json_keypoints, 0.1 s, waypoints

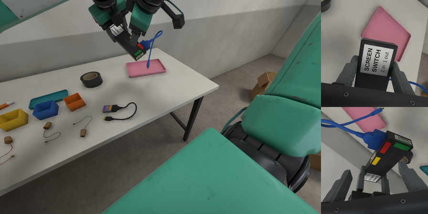R 536 -254 323, 77 -7 -64, -44 66 -60, 84. L 648 -227 294, 50 -31 -81, 3 -93 37, 55. Camera 119 -49 422, 55 -40 -73, -59 -81 0
{"right": {"points": [444.2, -245.7, 399.9, 559.0, -288.8, 354.5, 513.0, -220.0, 291.7]}, "left": {"points": [588.1, -190.1, 391.9, 648.8, -262.1, 308.5, 646.5, -192.0, 280.5]}}

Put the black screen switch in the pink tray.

{"right": {"points": [442.6, -240.3, 390.8, 557.2, -287.8, 349.6, 519.2, -212.9, 288.5]}, "left": {"points": [588.4, -190.7, 392.0, 648.4, -258.3, 306.4, 646.4, -197.4, 282.1]}}
